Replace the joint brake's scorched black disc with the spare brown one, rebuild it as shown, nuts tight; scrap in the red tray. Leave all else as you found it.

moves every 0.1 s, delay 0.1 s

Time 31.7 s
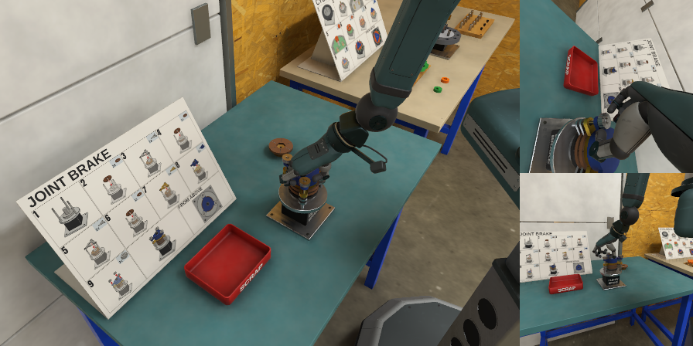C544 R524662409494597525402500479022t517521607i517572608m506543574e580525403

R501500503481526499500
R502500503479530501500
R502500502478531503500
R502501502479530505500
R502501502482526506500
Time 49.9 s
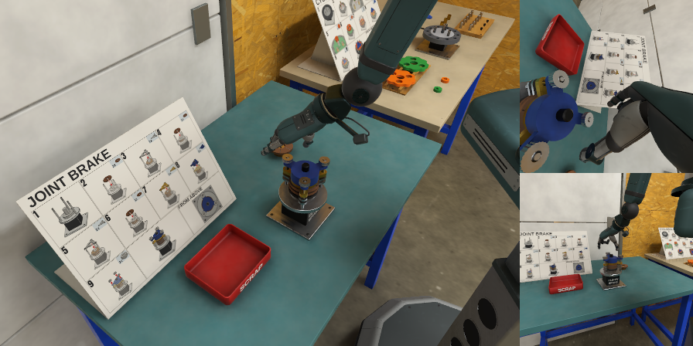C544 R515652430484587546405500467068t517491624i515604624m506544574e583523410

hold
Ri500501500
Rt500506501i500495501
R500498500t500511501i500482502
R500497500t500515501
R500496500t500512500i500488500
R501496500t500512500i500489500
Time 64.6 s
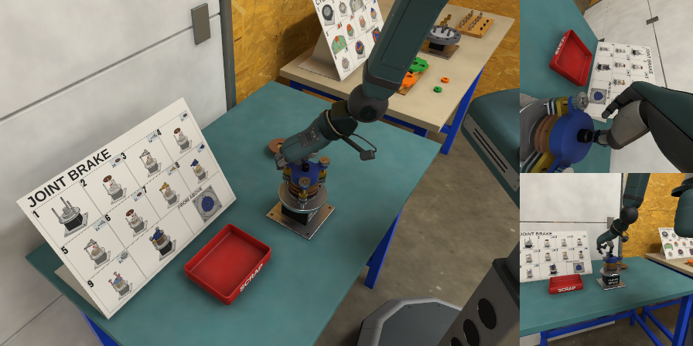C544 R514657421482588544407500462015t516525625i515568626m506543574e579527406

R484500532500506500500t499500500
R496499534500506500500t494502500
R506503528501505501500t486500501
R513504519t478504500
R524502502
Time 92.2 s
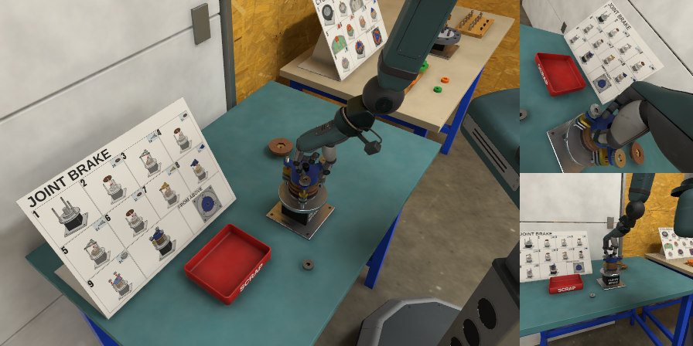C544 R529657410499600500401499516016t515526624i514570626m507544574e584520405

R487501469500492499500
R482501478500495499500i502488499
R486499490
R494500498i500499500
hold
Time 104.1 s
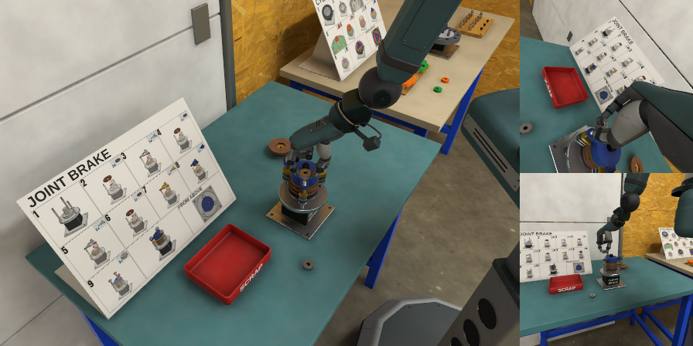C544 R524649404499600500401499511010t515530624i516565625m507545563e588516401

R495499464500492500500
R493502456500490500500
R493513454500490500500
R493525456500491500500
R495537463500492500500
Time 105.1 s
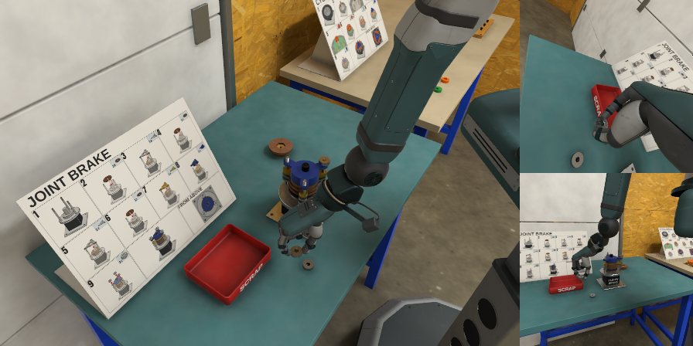C544 R518678370499600500401499484010t515530624i516565625m507545563e571541382

R500544490500498500500
R500537496
R501527499
R501518500
R500508500
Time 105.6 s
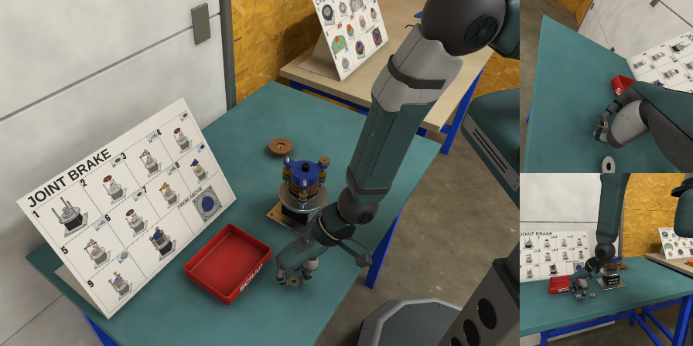C544 R518696367499600500402499482010t515530624i516565625m507545563e565557380

hold
hold
Rt500508498i501491498
Rt500503499i500497499
Rt500499500i500501500
Rt500497500i500503500
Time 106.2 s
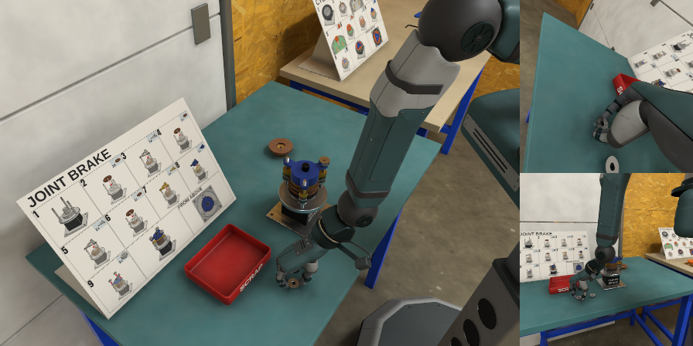C544 R518696367499600500402499482011t515529624i515566625m507545563e565558380

Rt500495500i500505500
Rt500492500i500507500m500499505
Rt500494500i500505500m500498507
Rm500498507
Rm499500506
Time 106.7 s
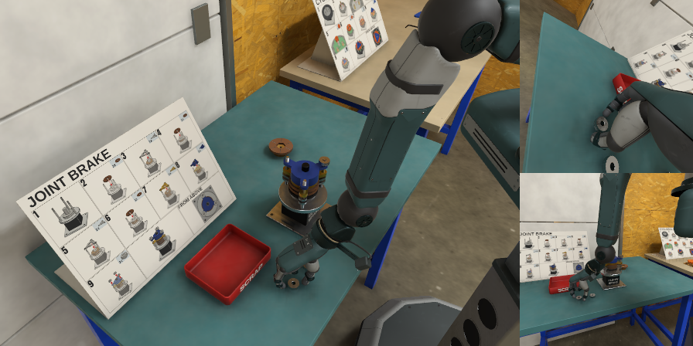C544 R518696368499600500402499482022t515521624i515573625m507543570e565558380

hold
Rm500501503
hold
hold
R500490500
R500478500
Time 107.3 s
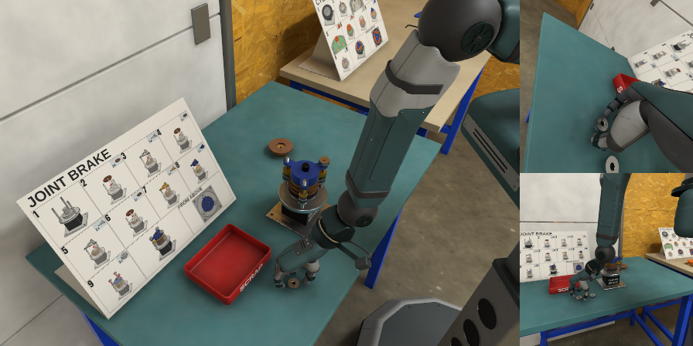C544 R518695368499600500402499482023t515521624i515573625m506544574e565557380

R501465502500501500500
R502457505499502500500
R504451513499504500500
R507448520499506500500
R508448525498508500500
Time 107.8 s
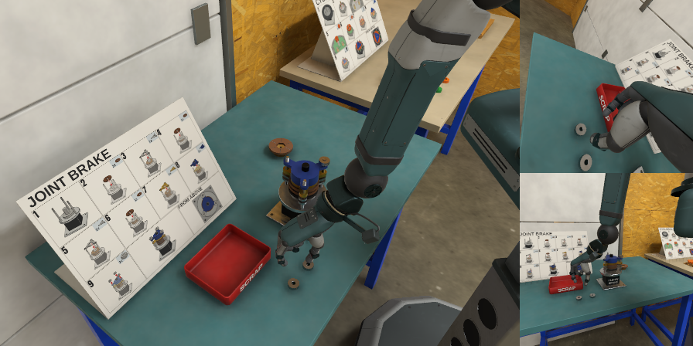C544 R519673372498600499401498488023t515521624i515573625m506544574e573536384

R509450527498509499500
R510454531498510499500
R511460535498511499500
R513473543497514500500
R516485550497516500500
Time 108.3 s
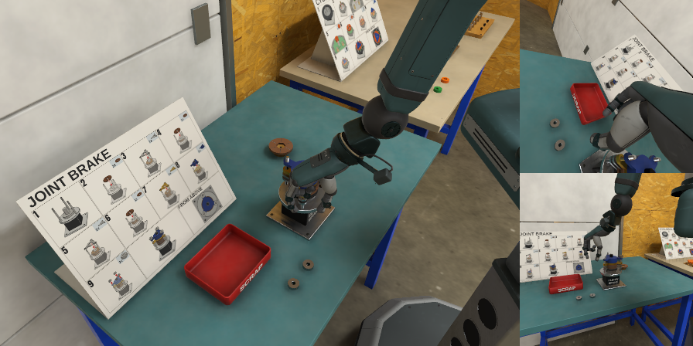C544 R525651388498600494400498507023t515521624i515573625m506544574e586517394

R517495554496518500500
R518499555496519500500
R517500554496519500500
R517501552497517500500
R514501545498515500500
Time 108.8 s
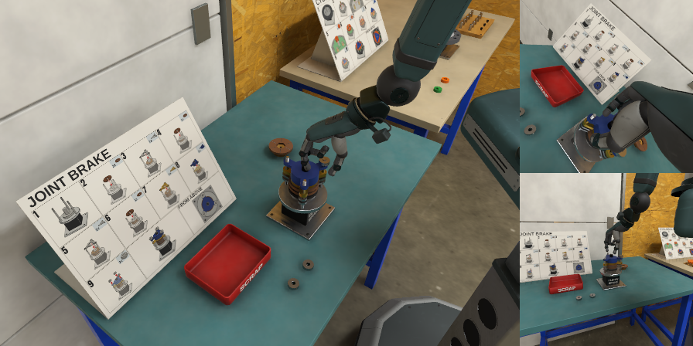C544 R533650414494599488408499538023t515521624i515573625m506544574e591514407

R512503536498512500500
R509507525499509501500
R506512517499506501500
R503514510
R501513505
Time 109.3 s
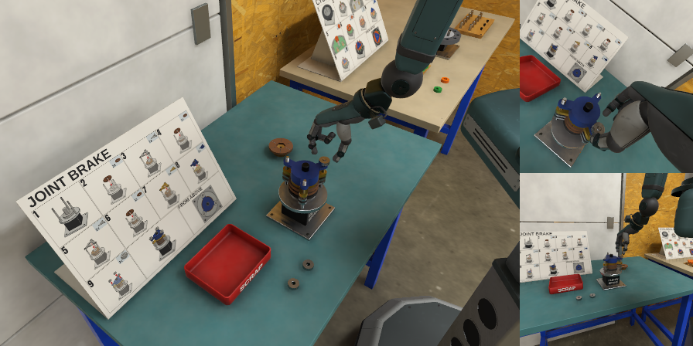C544 R537654425492599486414500551023t515521624i515573625m506544574e589517414

R501511502
R501508501
R500505501
R500502500
hold
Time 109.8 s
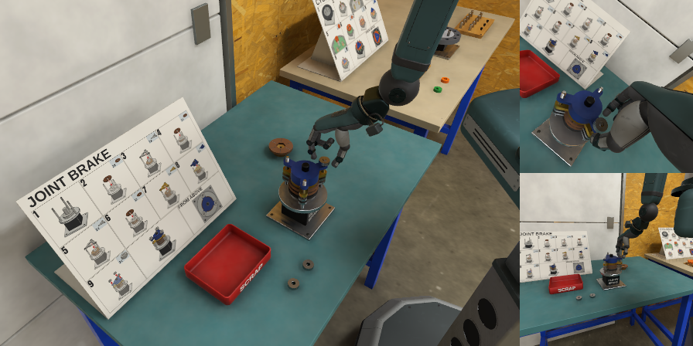C544 R537658426492599487414500551023t515521624i515573625m506544574e587521415

hold
R507500512500503500500t501504500i500496500
R514500520500506500500
R517499509500503500500t500504500i500496500
R515499489500498500500t500501500i500499500
R501500473500493500500t500505499i500494499m500500498
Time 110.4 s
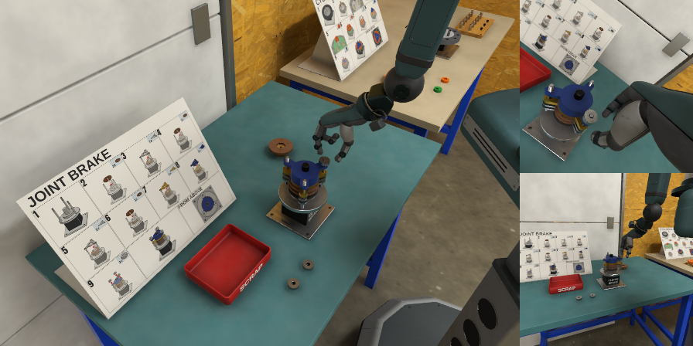C544 R542658429491599487416500555017t515525624i516569625m506544574e588519417

R486500468500491500500t500501500i500498500m499500500
R475501476500493500500t500506499i502487498m500500498
R474501487500496499500t501510498i504476496m500500497
R477499505500500500500t501512497i503482496
R484499518500503500500t499495501i499505501m500500502
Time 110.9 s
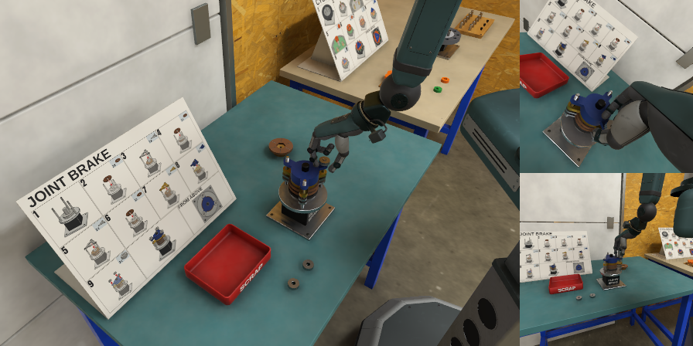C544 R534658420493599487411500546003t516533622i516559623m506544571e585521412

R498500528500506500500i498511503
R513500531500509500500t499490503
R526500522500507500500t493493502m500500501
R532500509t484492502m500500501
R532500495t471491503
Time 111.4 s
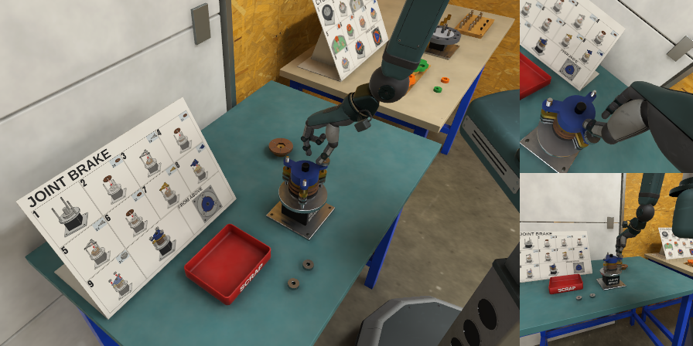C544 R536657431491599487417500556011t542529622i515567626m506544574e588520418

R523503484500496499500t469495501
R500503472501492500500t489499500
R484500465501490500500t501502500
R475499475500492500500t505503500
R475500487i502487499
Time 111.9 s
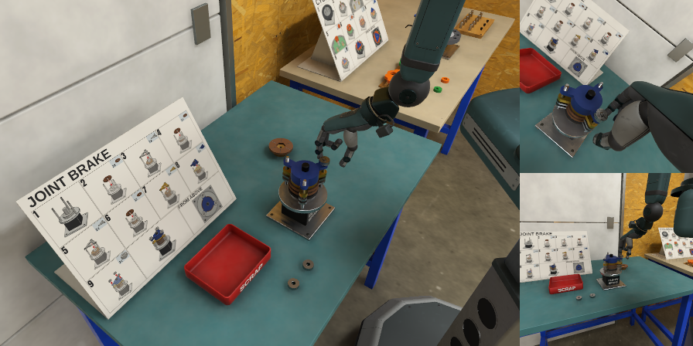C544 R539658422492599487412500548021t512524625i514577626m506544574e586520412

R476499505500500500500i501493499
R483500518500503500500t501501500i500498500
R499500529500507500500i500502500
R514499533500509500500
R525499523500507500500t494503499
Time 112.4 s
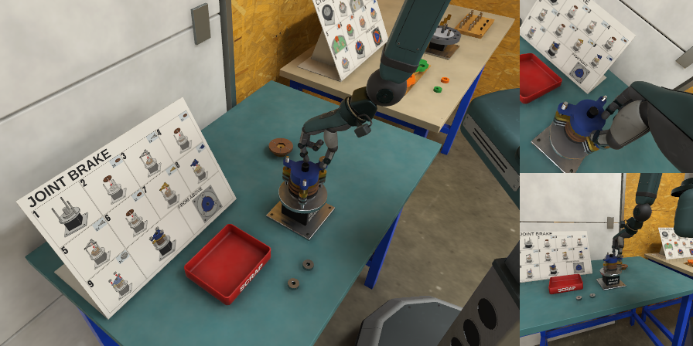C544 R532658427492599486414501552018t527522625i515567625m506544574e586521416

R528499510t487506500
R524499496t490512498
R516500482501497500500t495504499
R500500469501493500500t497501500
R486500466500490500500
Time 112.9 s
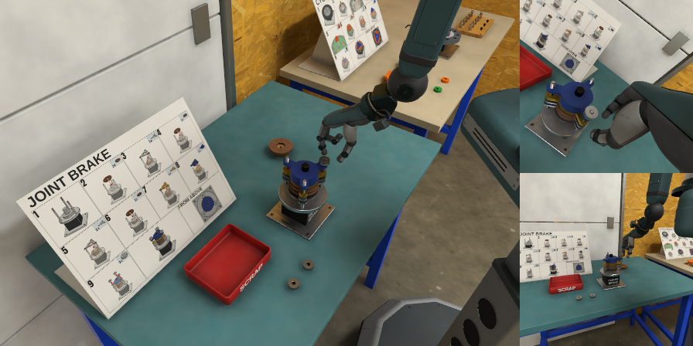C544 R543658427492599487415500553014t516527624i515568625m506544574e588519416

R476500476500492500500
R474501487i503486499
R476499504500500500500
R484500518499503500500i500498500
R498500529500507500500i499503500
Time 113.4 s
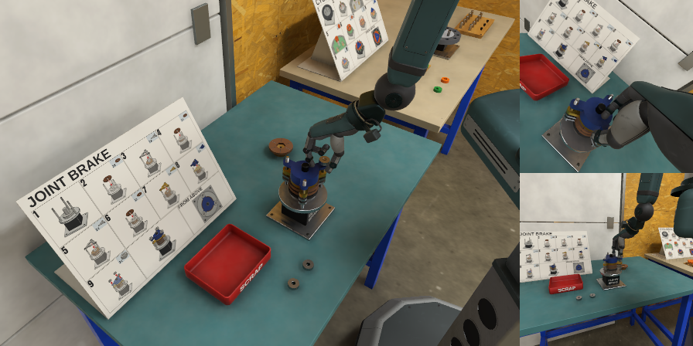C544 R532657422493599486412500547013t515526625i516565625m506544574e585521413

R514500532500509500500i499502500
R525499522500507500500
R528499509t487503499
R525499496t483509498
R517500483500497500500t494503499
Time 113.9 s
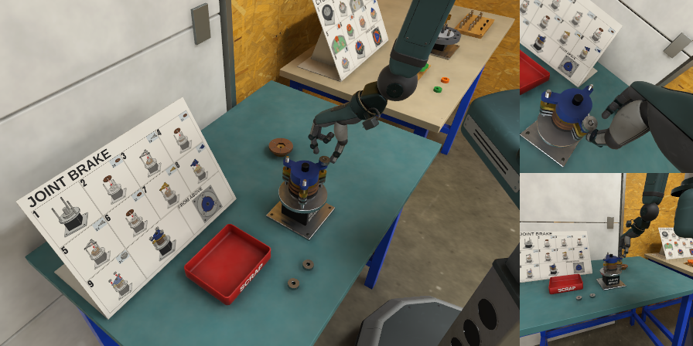C544 R541657431491599487417500556016t517525624i515567625m506544574e589520418

R500500470501493500500t499500500
R486500466500490500500
R476500476500492500500
R475501486i503486499
R483500496
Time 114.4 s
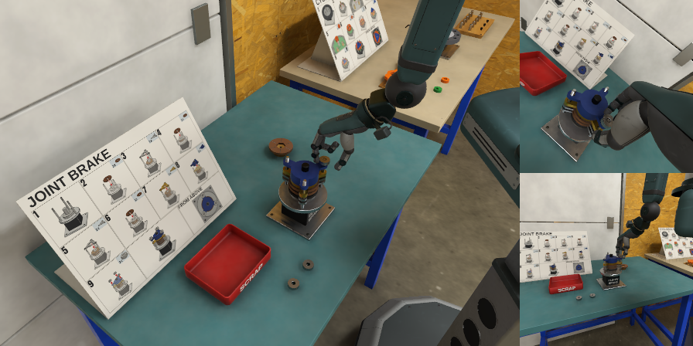C544 R537658420493599487412500547016t515526624i515570626m506543574e586520412

R494500501i500499500
hold
hold
Ri499502500
Ri500503500
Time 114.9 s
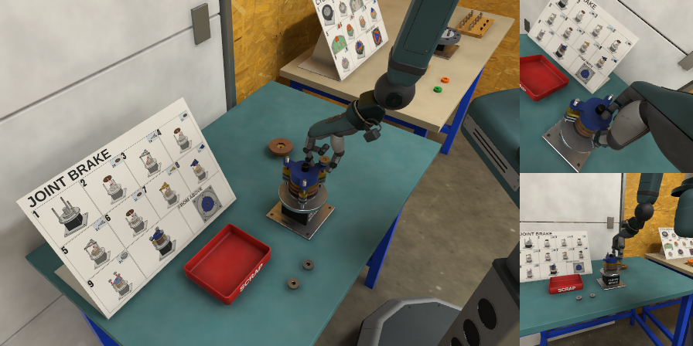C544 R534657420493599486411500546014t515526624i515566625m506543574e586521412

R496500504
R490500512500502500500
R493500523500505500500
R507500532500508500500
R520499529500508500500t498501500i500499500
